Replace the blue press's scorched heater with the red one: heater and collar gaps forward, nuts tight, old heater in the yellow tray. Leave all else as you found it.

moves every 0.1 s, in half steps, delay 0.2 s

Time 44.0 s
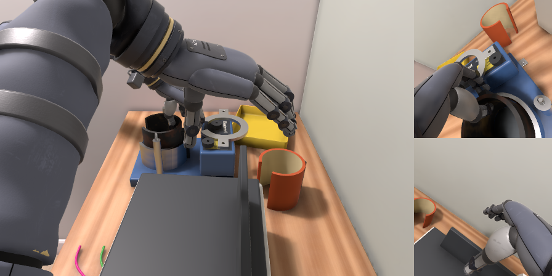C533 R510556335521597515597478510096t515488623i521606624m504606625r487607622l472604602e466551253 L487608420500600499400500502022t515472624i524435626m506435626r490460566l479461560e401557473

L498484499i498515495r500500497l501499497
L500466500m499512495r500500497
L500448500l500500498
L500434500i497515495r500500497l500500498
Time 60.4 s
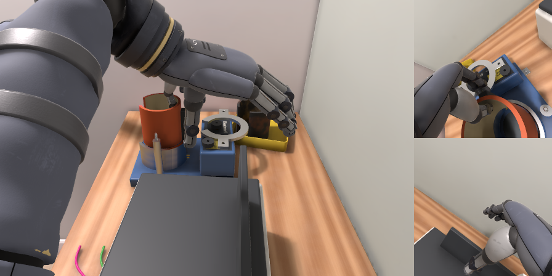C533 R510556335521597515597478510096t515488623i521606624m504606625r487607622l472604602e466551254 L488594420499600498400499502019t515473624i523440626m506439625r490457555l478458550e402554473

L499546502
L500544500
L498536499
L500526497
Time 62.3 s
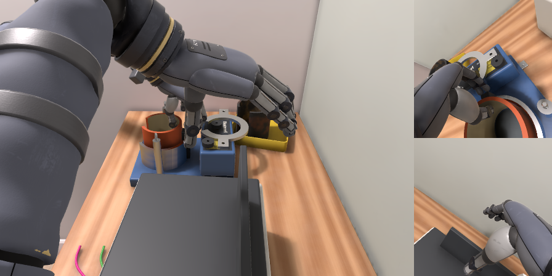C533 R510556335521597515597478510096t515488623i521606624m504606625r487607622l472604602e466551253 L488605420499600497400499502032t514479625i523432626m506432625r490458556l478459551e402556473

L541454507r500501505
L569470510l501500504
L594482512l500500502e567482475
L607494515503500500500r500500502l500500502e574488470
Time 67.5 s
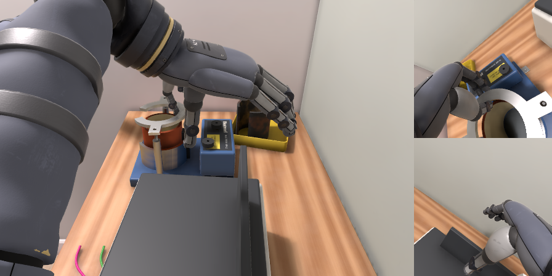C533 R510556335521597515597477510096t515488623i521606624m504606625r487607622l472604602e466551254 L487594420498600500400498505013t515468624i524441625m506441624r490457556l478459551e402554473

L500510500
L500510500
L500514500
L500516500
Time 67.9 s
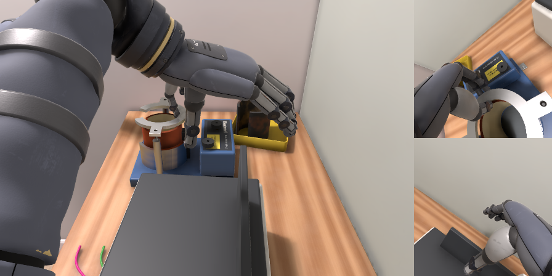C533 R510556335521597515597478510096t515488623i521606624m504606625r487607622l472604602e466551254 L487596420493600499400493504013t515468624i524441625m506440624r490457556l478459551e404554473

L500514500
L498510499
L498506499
hold
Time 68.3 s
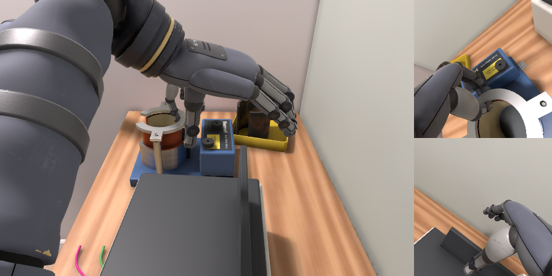C533 R510556335521597515597478510096t515488623i521606624m504606625r487607622l472604602e466551254 L487599420493600499400493504013t515468624i524441625m506440624r490457556l478459551e404554473

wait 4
L500500500
hold
hold
Lt501487496i499506498m500505498
Lt499500500i500501500m500501500
L500498500t500501500i500498500m500499500
L500494500i500499500
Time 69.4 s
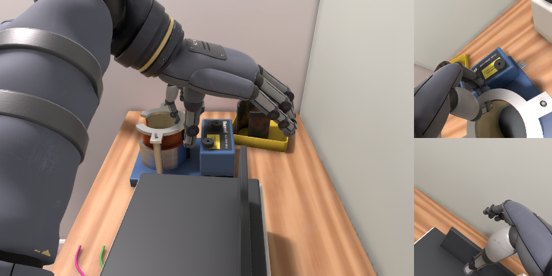C533 R510556335521597515597478510096t515488623i521606624m504606625r487607622l472604602e466551254 L487600420493600499400493504014t515469624i524440625m506440624r490457556l478459551e404555473

L500484500t500500499i500498500m500498500
L500472500t500502500i500497500m500497500
L510468503501492498500t500511500i500488500m500488500r500501502l501502502
L525470508503482497500m500488500r500502506l501502505
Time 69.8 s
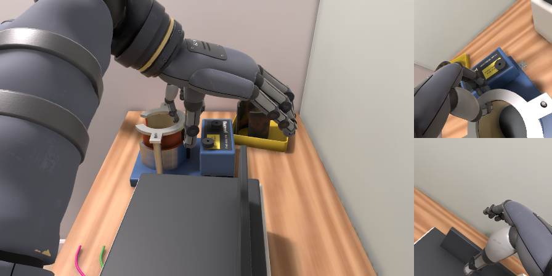C533 R510556335521597515597478510096t515488623i521606624m504606625r487607622l472604602e466551254 L487599420493600499400493504017t515471624i524439625m506439625r490457556l478459551e404554473

L554480516501470496500t500508500i500491500r500501505l501502505
L579492524502458494500m500496501r500501503l500501503e560486477
L583510525502454494500r500502504l500500502
L572522520504460493500l500500502
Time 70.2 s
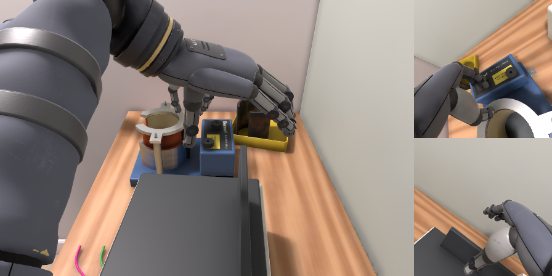C533 R510556335521597515597477510096t515488623i521606624m504606625r487607622l472604602e466551254 L493592422495600499400495492039t515481624i524427625m506427625r490459560l479461555e409553471

L542532511502470494500
L518532507501478496500r500500502l500500502
L505520504
Lt500499500r500499501l500500502
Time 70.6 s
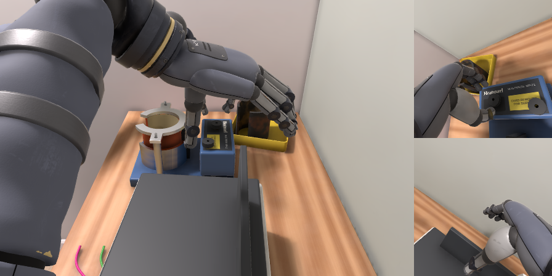C533 R510556335521597515597478510096t515488623i521606624m504606625r487607622l472604602e466551254 L508596426499600500407499464041t515481624i524426625m506425626r490461564l479461558e420552466

Lr500499501
hold
L498500499t500499500m500501499
L497508500i500501500m500501500
L497518500m500501500
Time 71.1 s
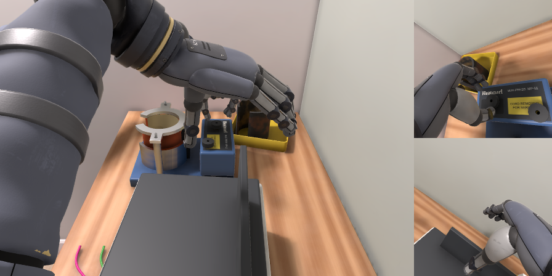C533 R510556335521597515597478510096t515488623i521606624m504606625r487607622l472604602e466551254 L508599426500600500409500460040t515481624i524426625m506425626r490460566l478461560e421553466

L497524500
L498526499t500496500i500503500m500504500
L498522499i499501500m500502499l501500499
L500516500t500492499i499503500m500504499r500500498l501500498
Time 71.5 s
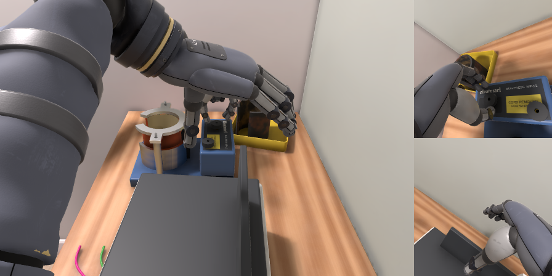C533 R510556335521597515597478510096t515488623i521606624m504606625r487607622l472604602e466551254 L508602426500600500409500459039t515480624i524427625m506426625r490460566l478461560e421554466

L500508500t500496500i500504500m500505500r499500500l501500500
L500504500t500496500
L500502500t500498500i500504500m500504500r500500501l500500501
L500502500t500497500i500504500m500505500
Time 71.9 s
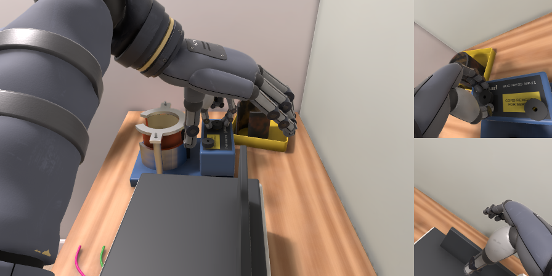C533 R510556335521597515597478510096t515488623i521606624m504606625r487607622l472604602e466551254 L508606426500600500409500460027t515473624i524431625m506432625r490460565l479461559e421556466

Lt500501500i500504500m499500500
Li500501500m500499500
Lt500493499i500501500m500502499r500500499l500500499
Lt501486497i499503499m500506498r500500497l500500497
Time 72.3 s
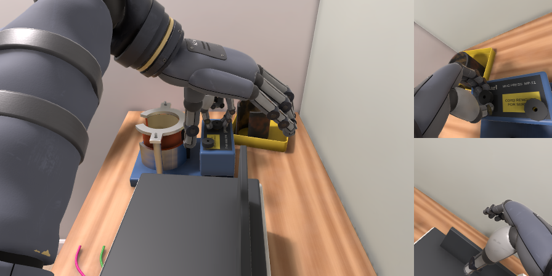C533 R510556335521597515597477510096t515488623i521606624m504606625r487607622l472604602e466551254 L508606426500600500409500460024t515473624i524435625m506434625r490460566l479461560e421556466

L500498500t501491498i499502499m500504499l501500497
L500486500t501492498i499504499m500504499r500500497
L499468502t501491497m500505498r500500497l501499497
L490444502i499506499m500506498
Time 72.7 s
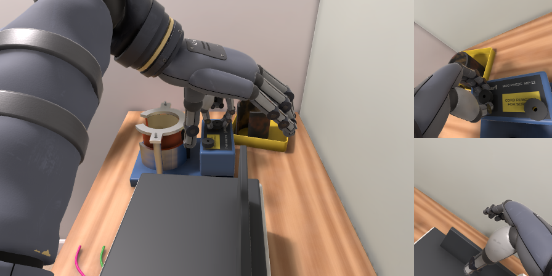C533 R510556335521597515597478510096t515488623i521606624m504606625r487607622l472604602e466551254 L508606426500600500409500460022t515471624i524434625m506434625r490460564l479461557e421556466

L478428508t500489497m500507498r500500497e485474506
L454432519r500500497l500500498e460474517
L426448530l500500498
L406470539t501488497i500506498r500499497l500500498
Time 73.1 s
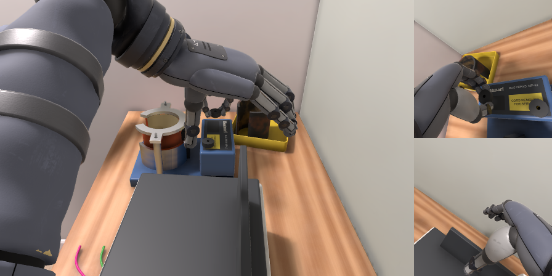C533 R510556335521597515597478510096t515488623i521606624m504606625r487607622l472604602e466551254 L506596427500600500409500460022t516471624i523434625m506435625r490460561l479460555e419552467

L398488543t501486497i500507498l500499498
L400502540t501485496i499508498m499508497
L410510534t501484496r499499499
L438516525l500499499
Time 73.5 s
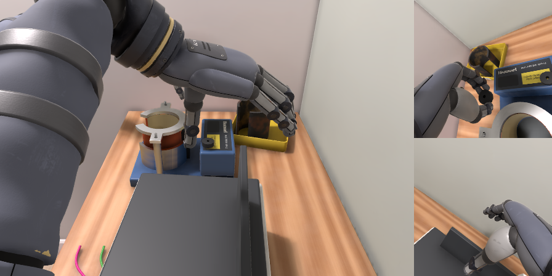C533 R510556335521597515597478510096t515488623i521606624m504606625r487607622l472604602e466551254 L488588435501600500409501460022t515471624i524435625m506435625r491459557l479460552e401552473

L467518515t501487496i499507498m500507497r499499499
L489512504t501489497i499506498m500505498r500498499
hold
L500500500
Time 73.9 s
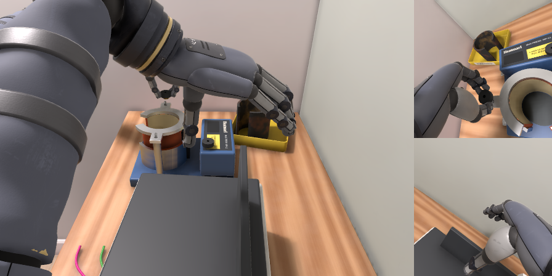C533 R510556335521597515597477510096t515488623i521606624m504606625r487607622l472604602e466551254 L474591440501600500409501460021t515471624i523435625m506435625r490458556l478458551e385556476

hold
hold
L500500500
L500502500
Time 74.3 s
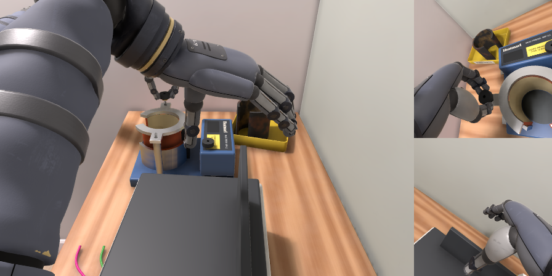C533 R510556335521597515597477510096t515488623i521606624m504606625r487607622l472604602e466551254 L473592440500600500409500460022t515471624i523435625m506435625r490457556l478458551e384556476

L502506501
L500508503
L499510502
L500512500
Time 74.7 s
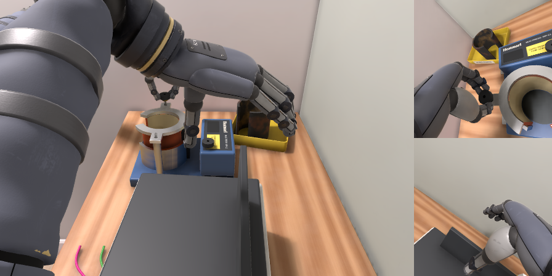C533 R510556335521597515597478510096t515488623i521606624m504606625r487607622l472604602e466551254 L474593440500600500409500460022t515471624i523435625m506435625r490457556l478458551e384556476

L500512500
L500510500
hold
hold
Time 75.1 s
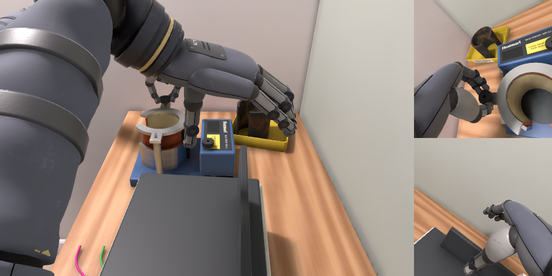C533 R510556335521597515597477510096t515488623i521606624m504606625r487607622l472604602e466551254 L473595440500600500408500460022t515472624i523435625m506436625r490457556l478458551e384556476

Lt500489497i500505499
Lt500488497i500506499
L502502501500508500500t501481494i499509497m500508497l500500501
L502502501500522500500t501476492i498512497m500511496
L503502500500546500500t501475491i498512496
L503502500500572500500
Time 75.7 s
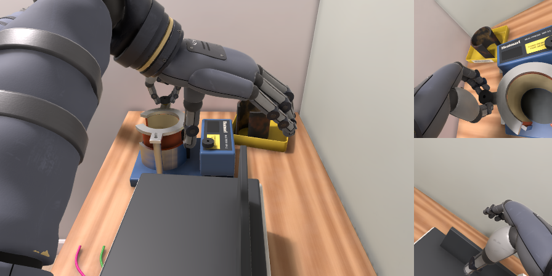C533 R510556335521597515597477510096t515488623i521606624m504606625r487607622l472604602e466551254 L473595440500600500408500461021t515472624i524435625m506436625r490457556l478458551e383556476

L502502501500588500500t502474491
L502502501500594500500
L502502501500594500500
L502502501498594499500
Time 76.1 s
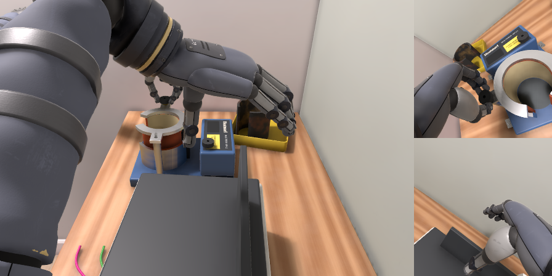C533 R510556335521597515597477510096t515488623i521606624m504606625r487607622l472604602e466551254 L473595440499600500401499515020t515471624i524436625m506437625r490457556l478458551e377557475

L502500501498598499500
L503498500500604500500t502476491
L503498500500608500500
Re499500502 L503496500498592499500e576486493
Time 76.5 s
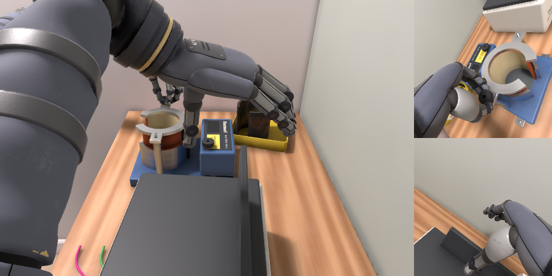C533 R510556335521597515597477510096t515488623i521606624m504606625r487607622l472604602e466551254 L473595441500600500434500575020t515471624i524435625m506436625r490457556l478458551e386556476

L501494498498564499500
L501492498500536500500
hold
hold
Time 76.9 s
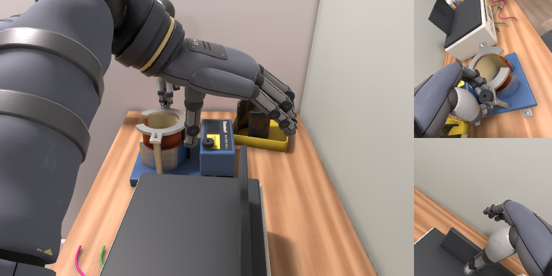C533 R510556335521597515597477510096t515488623i521606624m504606625r487607622l472604602e466551254 L474595441500600500483500599020t516470624i524435625m506436625r490457556l478458551e396554475

Lt500478493
L500498497501502498500t500489497i499506498m500505498
L500502497t500501500i500499500m500499500
L500502497500502500500t500501500i500498500m500498500
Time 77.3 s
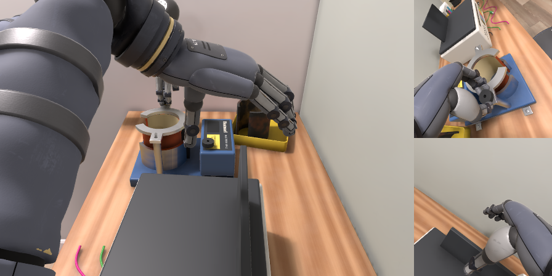C533 R510556335521597515597478510096t515488623i521606624m504606625r487607622l472604602e466551254 L474595441500600500490500599021t516471624i524435625m506436625r490457556l478458551e398554474

L503502497t500499500i500499500m500499500
L508502494t500500499i500499500m500499500
L515502489t500502499i500496500m500497500
L524500473500492500500t499502499i500497500m500496500
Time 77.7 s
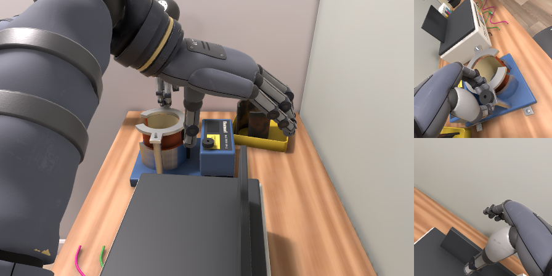C533 R510556335521597515597477510096t515488623i521606624m504606625r487607622l472604602e466551254 L474595440500600500490500600026t517474625i524433625m506435625r490457556l478458551e398554474

L530500460500484500500
L513500449500480500500
L489498447500480500500t501492499
L465498474500480500500t504492499
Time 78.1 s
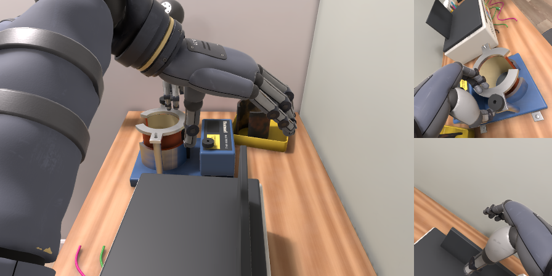C533 R510556336521597514597478510096t515488623i521606624m504606625r487607622l472604602e466551254 L479596435500600500483500599037t514482624i524430625m506431625r490457556l478458551e401554473

L454498509500478500500t505496500m500499500
L467500543500478500500
L490504559500478500500t503505501
L519504552500478500500t499508502
